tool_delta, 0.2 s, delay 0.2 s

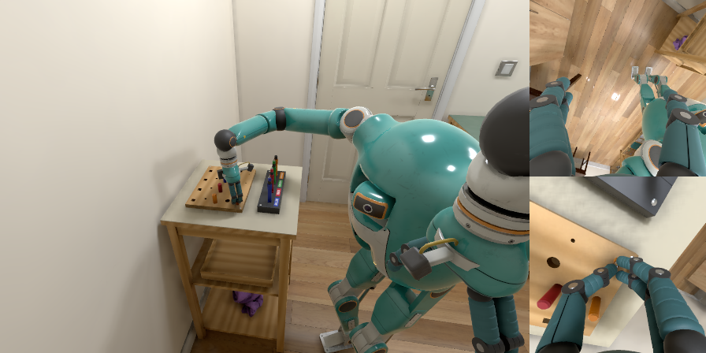R -113 632 800, 8 99 -6, 36 -9 -93, 0, tips 0 -9 146, 12 7 147, -12 4 146. L 203 322 187, 0 100 0, -26 0 97, 126, tips 0 75 145, 12 -74 147, -12 -74 147. Base. Camera 1525, 0 55 83, 100 1 0

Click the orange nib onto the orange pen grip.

R500500498t500503499i500496499m500498500 B500500500
